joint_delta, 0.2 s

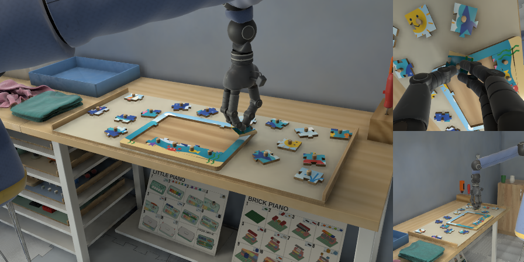R joints 108 42 -118 105 -72 8 -13, 758 -272 82, 1 -1 -100, -96 27 -1, 2, tips 0 -15 176, 15 12 178, -15 9 177. Torso joints 604. Camera -133 -891 570, 67 60 -43, 65 -76 -4

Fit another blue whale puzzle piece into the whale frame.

R492477522553499490681498t500504498i500496499m500500500 T499
